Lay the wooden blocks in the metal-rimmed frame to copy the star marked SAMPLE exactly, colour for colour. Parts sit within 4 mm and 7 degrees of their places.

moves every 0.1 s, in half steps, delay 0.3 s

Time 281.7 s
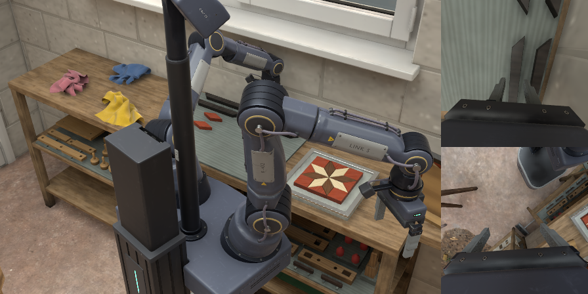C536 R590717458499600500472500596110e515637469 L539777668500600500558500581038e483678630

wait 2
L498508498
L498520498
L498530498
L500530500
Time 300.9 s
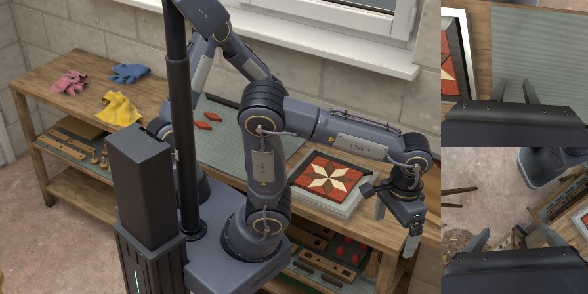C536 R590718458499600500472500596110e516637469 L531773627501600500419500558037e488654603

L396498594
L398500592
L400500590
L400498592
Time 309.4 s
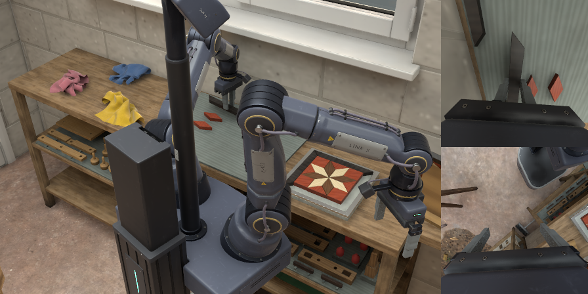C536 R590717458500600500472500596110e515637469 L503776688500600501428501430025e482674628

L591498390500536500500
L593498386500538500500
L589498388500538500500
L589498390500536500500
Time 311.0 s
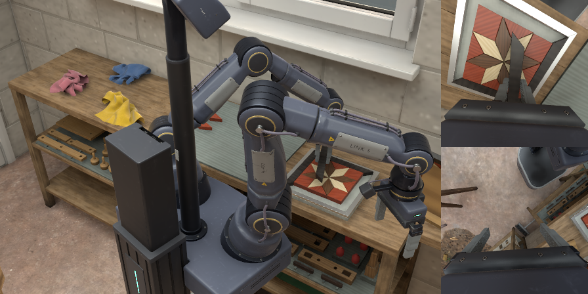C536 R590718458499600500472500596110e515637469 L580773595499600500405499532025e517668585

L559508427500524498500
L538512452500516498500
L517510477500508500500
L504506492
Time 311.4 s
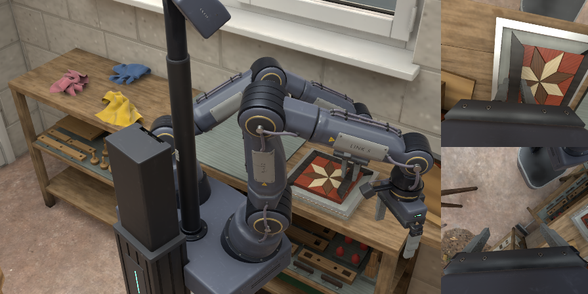C536 R590718458499600500472500596110e515637469 L597774574500600500416500554025e527678574

L500502498
hold
hold
hold
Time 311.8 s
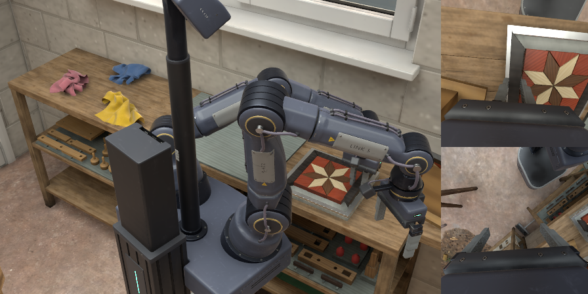C536 R590718458499600500472500596110e515637469 L601777570500600500419500558025e530684570

hold
L496498502
L494498502
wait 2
L498498500
L498500500
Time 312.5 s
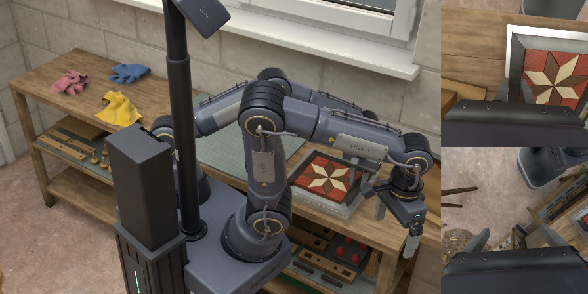C536 R590718458499600500472500596110e515637469 L601777570500600500418500558025e530684571

L500504500500502500500
L500508500
L498512500500502498500
L498512500
L496508502
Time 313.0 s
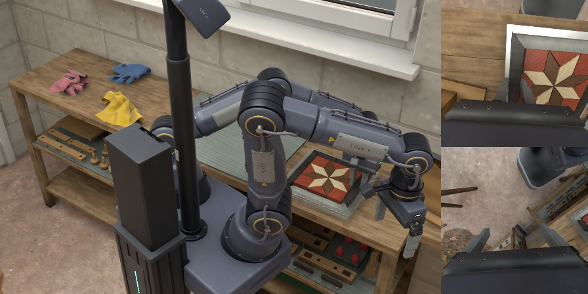C536 R590718458499600500472500596110e515637469 L601778570500600500419500559025e530685571

L494504504
L492500504
L494500504
L496502502
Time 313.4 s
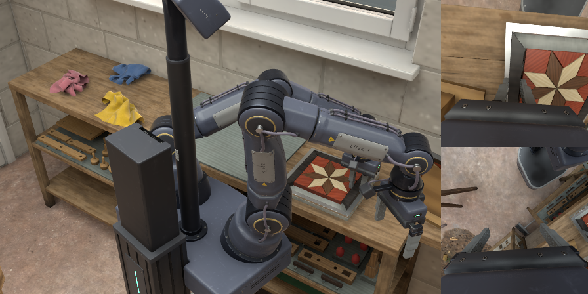C536 R590718458499600500472500596110e515637469 L601780570500600500419500559025e531686571

L496504502
L496504500
L498504500500500500510
L498502500500500500504
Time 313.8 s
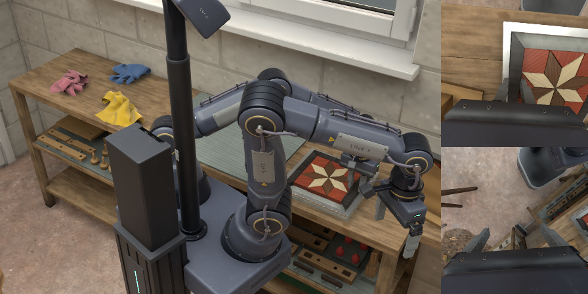C536 R590718458499600500472500596110e515637469 L600781571500600500419500559025e531685571

hold
hold
hold
hold
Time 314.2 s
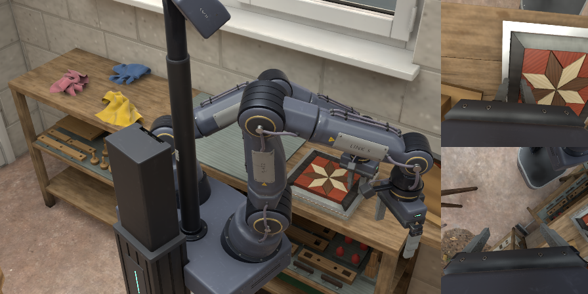C536 R590718458499600500472500596110e515637469 L600782571500600500419500559029e531686571

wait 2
L498496500
L498490500
L494480506500498500500
L489472518500492500508
L476468545502480498500
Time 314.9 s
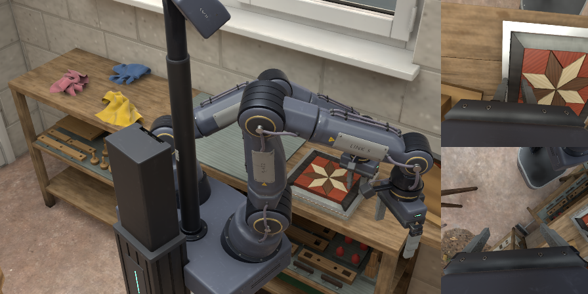C536 R590718458499600500472500596110e515637469 L600782571500600500419500559029e531686571

L465466575502468498500
L449476606504456496500
L443488624504448496500
L436494633504444494500
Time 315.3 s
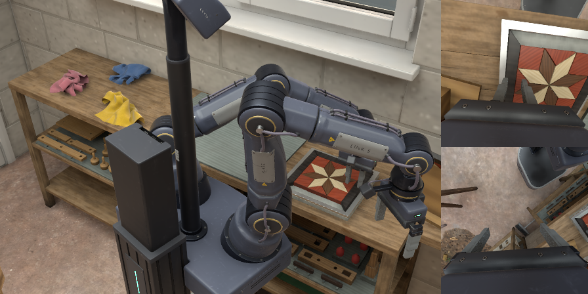C536 R590718458499600500472500596110e515637469 L598777575501600501416500553029e528681573

L436496633502442494500e463474556
L434498635502442494500e463482558
L434498635502442494500
L436498635504442492500
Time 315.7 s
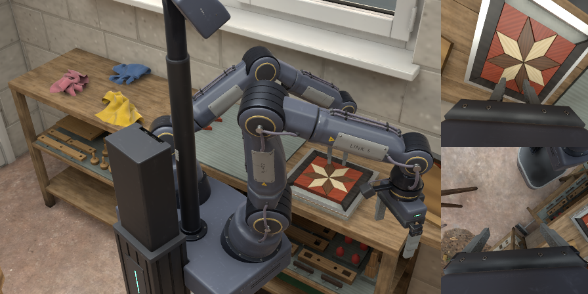C536 R590718458499600500472500596110e515637469 L588774599503600504402502521037e521672582

L438498633504442492500
L436498633502442492500
L436500633500444490500
L438500631500444490500
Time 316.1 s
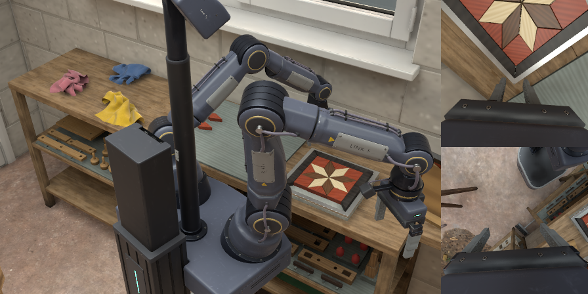C536 R590718458499600500472500596110e515637469 L574773627506600507403507479037e514669594

L438502629500444490500
L447508610500452492500
L456512590502462492500
L469514559502476494500
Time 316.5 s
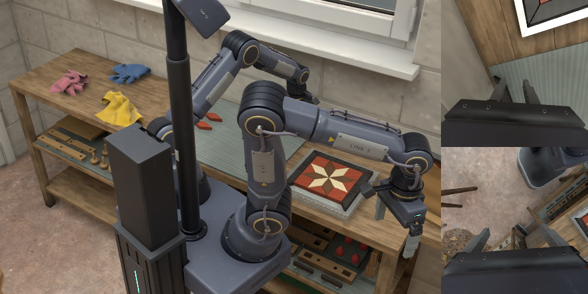C536 R590718458499600500472500596110e515637469 L561774656508599511420513441037e508672605

L485514529500488496500
L494510510
L498506502
hold
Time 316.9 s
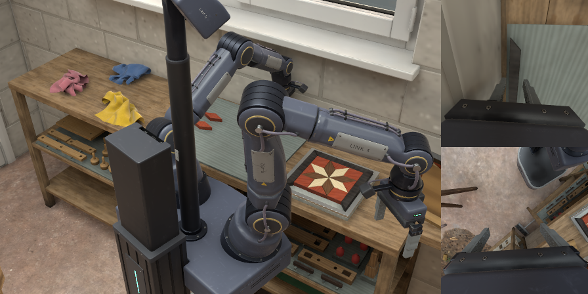C536 R590717458499600500472500596110e515637469 L552776675510599514441517421037e505677614

hold
hold
hold
hold
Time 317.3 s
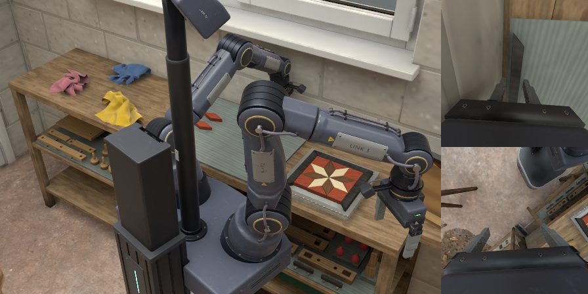C536 R590718458499600500472500596110e515637469 L552778676510598514442517420037e505678615

L500498498
hold
L500498498
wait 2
L500510500
L500522500
L500530500
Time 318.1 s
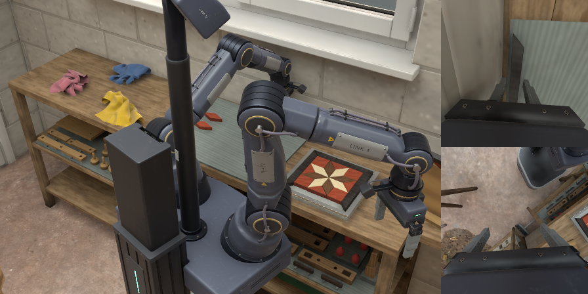C536 R590718458499600500472500596110e515637469 L552778676510598514442517420037e505678615

L500530500
L500522498
L500514498
L498504496500500502500
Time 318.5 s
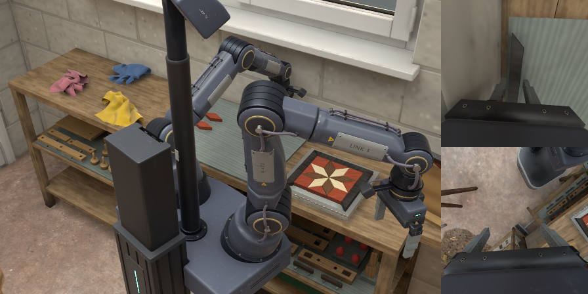C536 R590718458499600500472500596110e515637469 L552783676510599514442517420037e506681616

L494500494498500504500
L489496485492500506500
L483496479486500509500
L479494475483500511500
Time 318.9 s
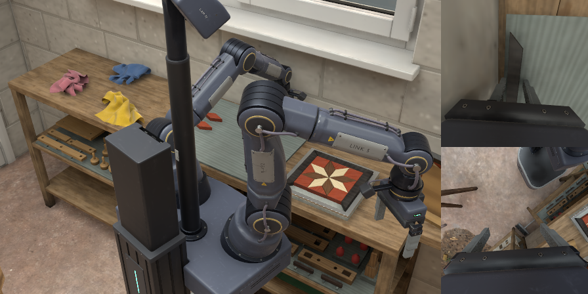C536 R590718458499600500472500596110e515637469 L552785676509599514442516420037e507683616

L479496475485500511500
L485496481490500508500
L492498490494500504500
L496498494
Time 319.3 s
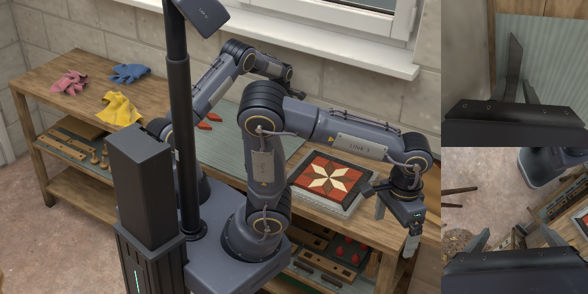C536 R590718458499600500472500596110e515637469 L549785671503600504442505419037e507683617

hold
L498498498500500500483
L498498500
hold
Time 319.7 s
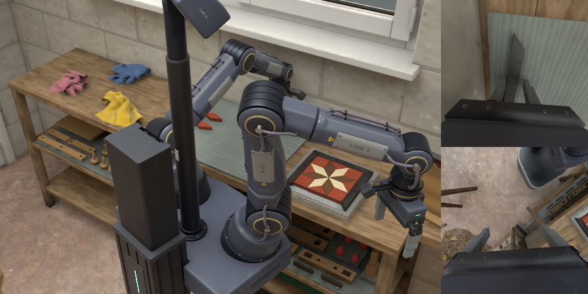C536 R590718458499600500472500596110e515637469 L548785669500600500441500419037e507684617

hold
hold
hold
L496498498500500500492
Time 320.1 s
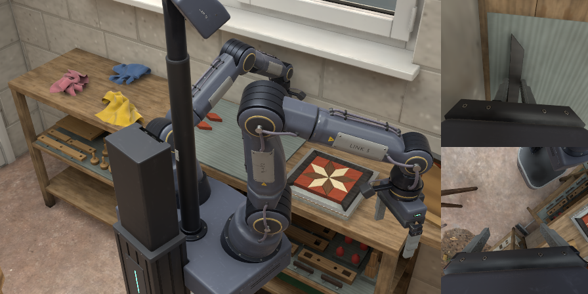C536 R590718458499600500472500596110e515637469 L548784669500600500441500419025e507684617

L494494494
L491484484500504500500
L489474472500512500500
L492464448500530500500
L497460428500548500500
L506462410500566500500
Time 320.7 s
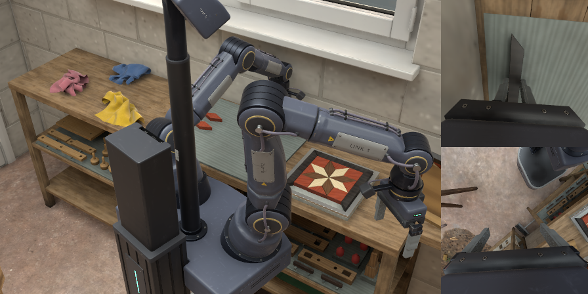C536 R590718458499600500472500596110e515637469 L546783667500600500440500420025e507682616

L510470402500580500500
L516480401500588500500
L518490403498588500500
L518496403498588502500
